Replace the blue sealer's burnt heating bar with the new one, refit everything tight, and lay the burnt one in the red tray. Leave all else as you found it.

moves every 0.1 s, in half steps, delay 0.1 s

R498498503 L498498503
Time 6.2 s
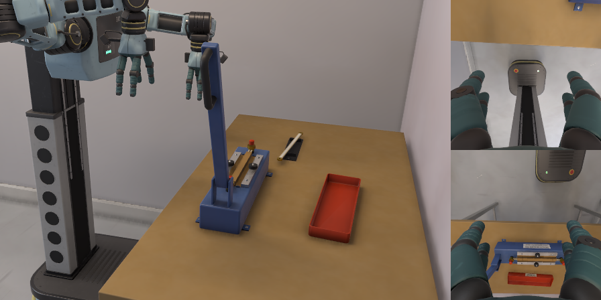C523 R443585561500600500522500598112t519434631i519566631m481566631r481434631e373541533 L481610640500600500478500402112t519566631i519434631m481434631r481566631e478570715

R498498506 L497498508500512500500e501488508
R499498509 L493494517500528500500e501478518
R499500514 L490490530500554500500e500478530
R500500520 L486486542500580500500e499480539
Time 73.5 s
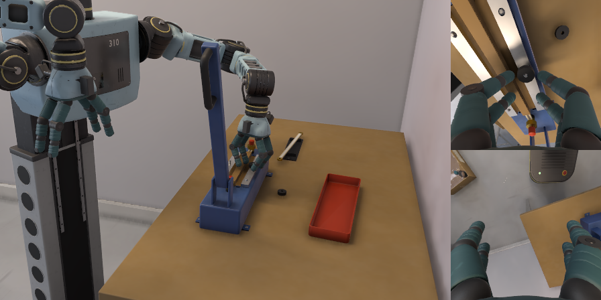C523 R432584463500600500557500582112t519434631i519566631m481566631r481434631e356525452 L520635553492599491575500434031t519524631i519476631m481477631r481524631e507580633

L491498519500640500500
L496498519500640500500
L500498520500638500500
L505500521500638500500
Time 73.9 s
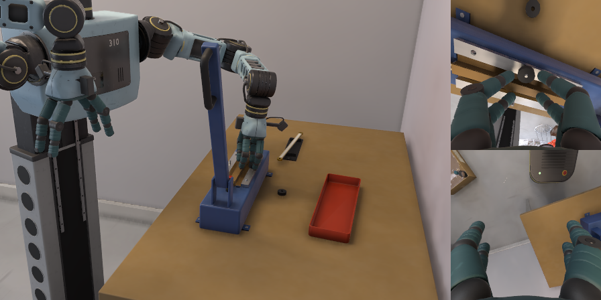C523 R432584463500600500557500583112t519434631i519566631m481566631r481434631e356525452 L518635557488599500500500400031t519524631i519476631m481476631r481524631e508579631

L509500519500638500500
L513500517500640500500
L513498512500640500500
L516498509500640500500
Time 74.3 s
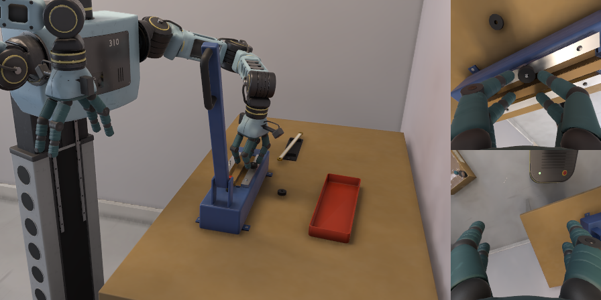C523 R432584463500600500557500582112t519434631i519566631m481566631r481434631e356525452 L520635560492599509426500433031t519524631i519476631m481476631r481524631e509578630

L516498505500638500500
L519498501500638500500
L518500499500638500500
L518500493500640500500
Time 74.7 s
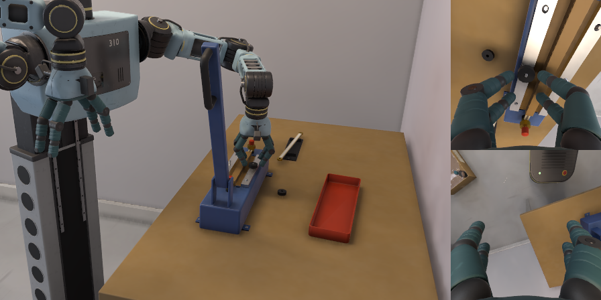C523 R432584463500600500557500582112t519434631i519566631m481566631r481434631e356525452 L523635561501599512401500511031t519524631i519476631m481476631r481524631e509577630

L514502491501640498500
L511504485501640498500
L508504486500622500500
L504502491500578500500
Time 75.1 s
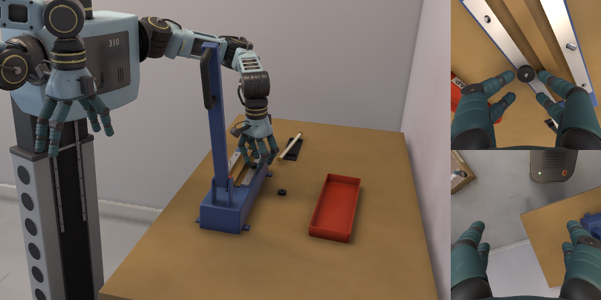C523 R432584463500600500557500582112t519434631i519566631m481566631r481434631e356525452 L526636559510599507443500582031t519524631i519476631m481476631r481524631e509576631

hold
hold
hold
hold
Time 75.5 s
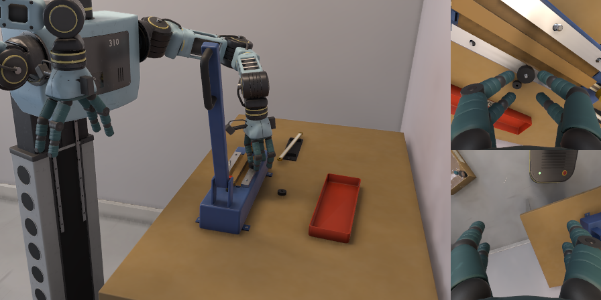C523 R432584463500600500557500582112t519434631i519566631m481566631r481434631e356525452 L527636558512599504474500597031t519524631i519476631m481476631r481524631e509575632

Lt500495500i500505500m500505500r500495500
L496500502
Lt500495500r500495500
Lt500495500i500505500m500505500r500495500
Lt500494498i500509497m500509497r500491497
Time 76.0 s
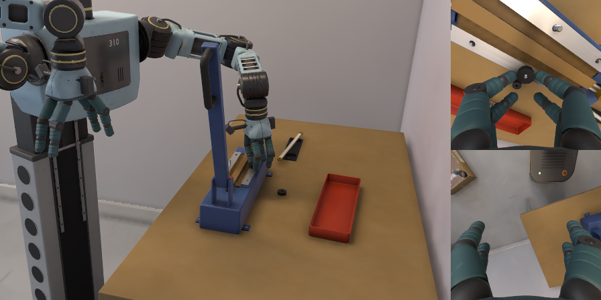C523 R432584463500600500557500582112t519434631i519566631m481566631r481434631e356525452 L527636558512599504474500596023t519519631i519480631m481481631r481520631e509575632

L499500502500494500500t500483492i500527487m500525488r500475488
L495500506500454500500t500474486i500539476m500535478r500465478
L493498512500408500500t500478489i500534481m500524486r500476486e504500495
L487498515498376499500t500479491i500532483m500518490r500482490
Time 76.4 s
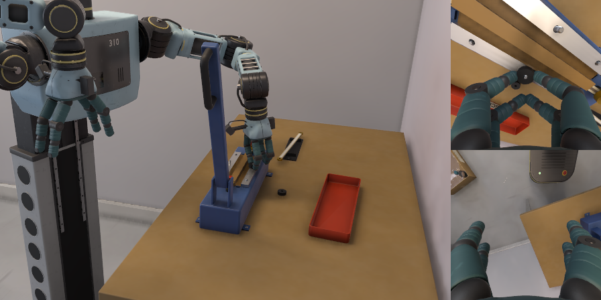C523 R432584463500600500557500583112t519434631i519566631m481566631r481434631e356525452 L527636558512599504471500596018t519516630i519482630m481494626r481506626e509576631

L485498514500364500500t500481492i500530485m500516492r500484492
L482498511500362500500t500482492i500529486m500514492r500485492
L480498507500360500500t500483493i500527487m500513493r500487493
L480498503500360500500t500485494i500525489m500511494r500489494
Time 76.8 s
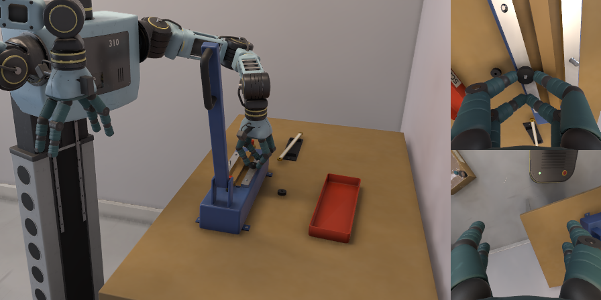C523 R432584463500600500557500582112t519434631i519566631m481566631r481434631e356525452 L524636561505599511410500543018t519516630i519482630m481495627r481505627e510577630

L480498500500360500500t500486495i500523490m500510495r500490495
L481498496500362500500i500522491m500508496r500491496
L481498491500362500500t500487495i500521491r500492496
L484498488500362500500i500520492m500507497r500493497
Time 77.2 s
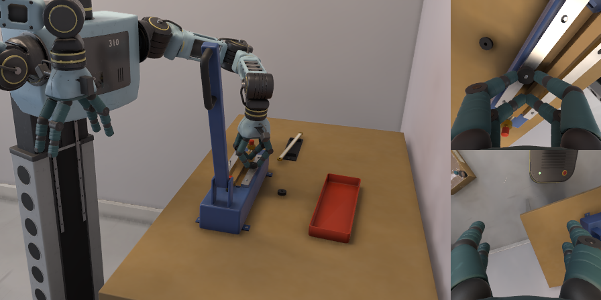C523 R432584463500600500557500582112t519434631i519566631m481566631r481434631e356525452 L521636561495599512408500461018t519517631i519483630m481494627r481506627e509578630

L488498486500360500500t500488496i500519493m500506497r500494497
L492498484500360500500i500518493m500505497r500495497e497498508
L495498484500360500500t500489496m500505498r500495498
L499498482500360500500i500517494m500504498r500496498
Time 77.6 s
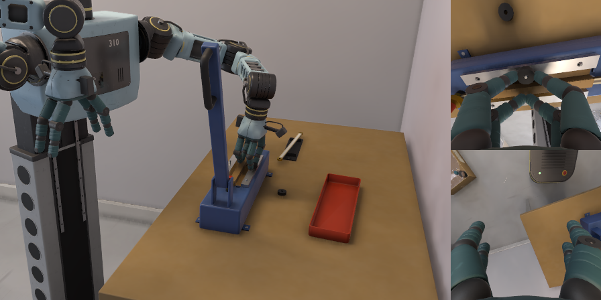C523 R432584463500600500557500582112t519434631i519566631m481566631r481434631e356525452 L518636558488599504468500405018t519517631i519483631m481494627r481506627e508579631

L503498482500360500500i500516494
L506498485500362500500t500489496m500503498r500497498
L509498487500362500500t500490497m500503499
L513498489500362500500r500497499
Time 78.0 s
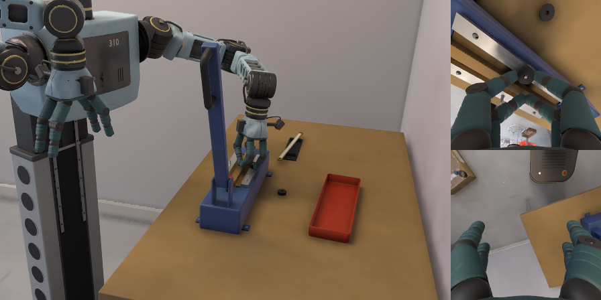C523 R432584463500600500557500582112t519434631i519566631m481566631r481434631e356525452 L519636554489599494550500413019t519517631i519482631m481494627r481507627e508579632

L516498492500360500500
L518500496500360500500
L518500499500360500500
L518500503500360500500i500515495m500503499
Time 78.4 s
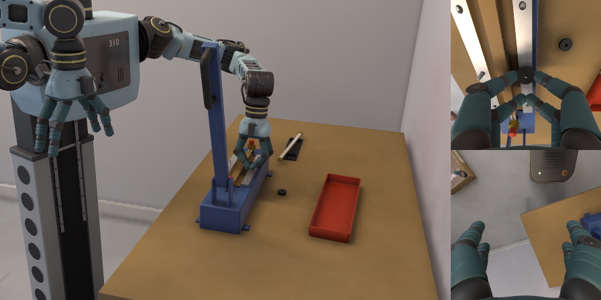C523 R432584463500600500557500583112t519434631i519566631m481566631r481434631e356525452 L522636552497599488598501479019t519517631i519482631m481494627r481507627e507580634

L517498507500362500500t500491497i500514495m500502499r500498499
L516498512500362500500m500501499e501502498
L514498515500362500500t500492497i500513495r500499499
L510498517500360500500
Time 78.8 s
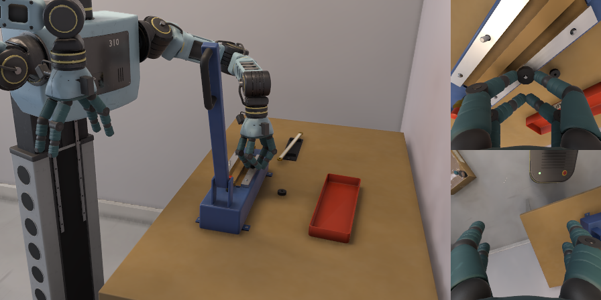C523 R432584463500600500557500582112t519434631i519566631m481566631r481434631e356525452 L525636553507599490580500559019t518517631i519482631m481493627r481507627e506581634

L506498519500368500500
L502496514500408500500t500491497i499516494m500503499r500497499
L500494507500452500500t500489496i499518493m500505498r500495498
Lr500494498
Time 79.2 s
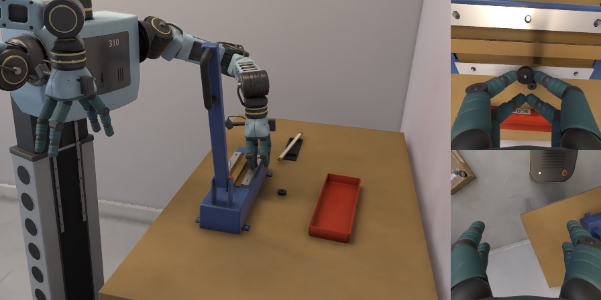C523 R432584463500600500557500582112t519434631i519566631m481566631r481434631e356525452 L527636556512599498517500599019t518517631i519482631m481493627r481507627e506583633

L499496502i499518493r500495498
Li499517493r500496498
hold
Lt500490497i499516494m500503499
L499498502
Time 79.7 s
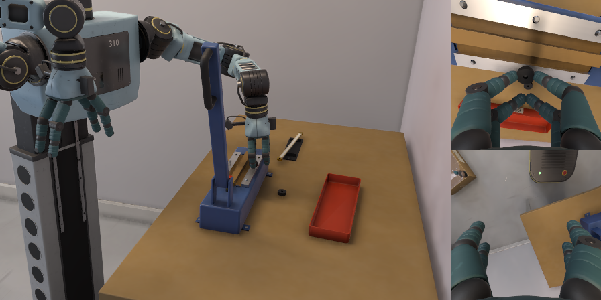C523 R432584463500600500557500583112t519434631i519566631m481566631r481434631e356525452 L527635556512599499510500600019t518517631i519482631m481494627r481506627e506583632

L499496502
L499492502t500491497i499516494r500498499
L497490500i499515494m500502499
L497488500t500492497i499514494r500499499
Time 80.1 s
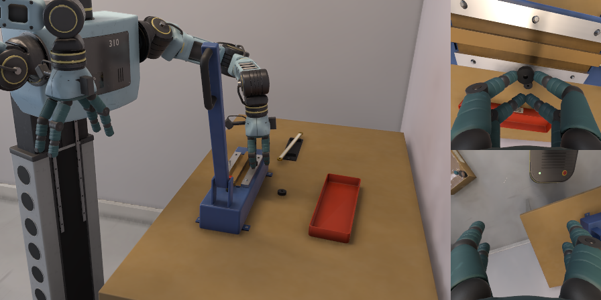C523 R432584463500600500557500582112t519434631i519566631m481566631r481434631e356525452 L527635556512599499510500600019t518517631i519482631m481493627r481506627e507583633

L497486500i499514495
L499486502i499514495
L499484502t500490497i499516495m500503499r500496499
L499484502i499517493m500504498r500495498
